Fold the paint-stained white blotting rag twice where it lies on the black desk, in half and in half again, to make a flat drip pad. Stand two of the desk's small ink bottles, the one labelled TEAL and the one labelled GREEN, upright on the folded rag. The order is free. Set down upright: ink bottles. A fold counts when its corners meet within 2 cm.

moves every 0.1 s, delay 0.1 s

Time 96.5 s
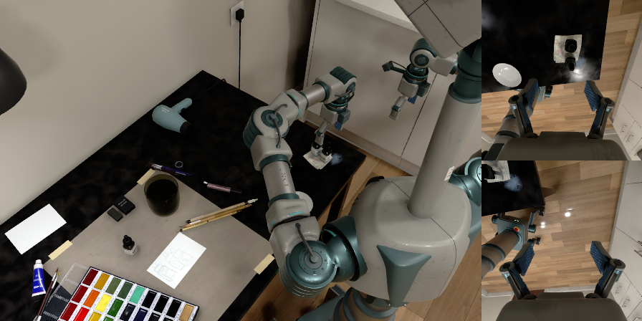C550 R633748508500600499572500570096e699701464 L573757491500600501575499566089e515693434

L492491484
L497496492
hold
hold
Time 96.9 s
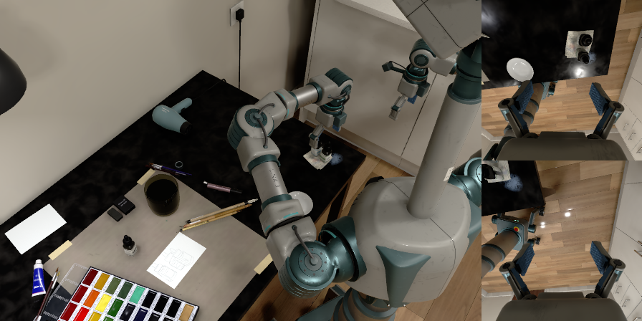C550 R633747508500600500572500570096e699701464 L568753484500600501575500566096e508690431

hold
hold
hold
hold
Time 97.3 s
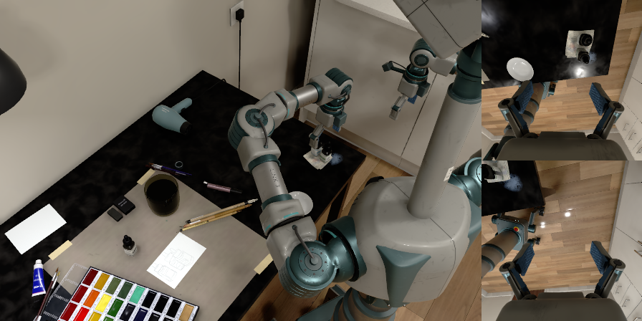C550 R633748508500600499572500570096e699701464 L568753484500600500575500566096e508690431

hold
hold
hold
hold
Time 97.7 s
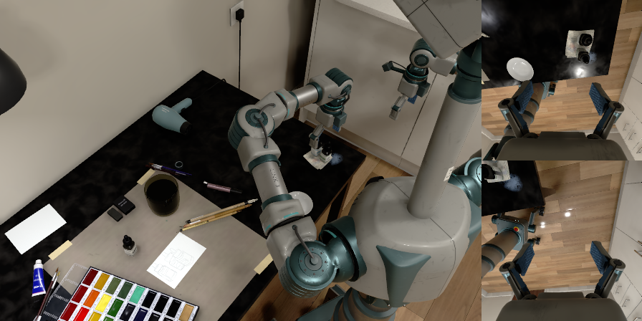C550 R633748508500600500572500570096e699701464 L568753484500600500575500566096e509690431

hold
hold
hold
hold
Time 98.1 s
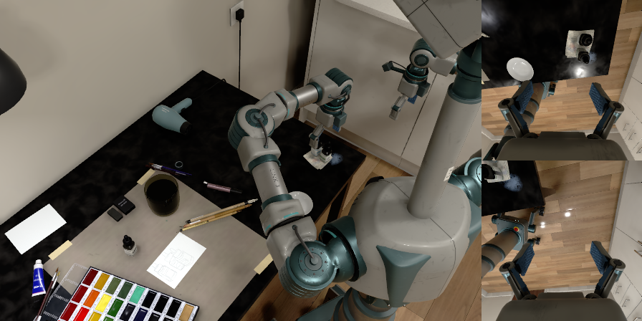C550 R633748508500600500572500570096e699701464 L568753484500600500575500566096e509690431

done
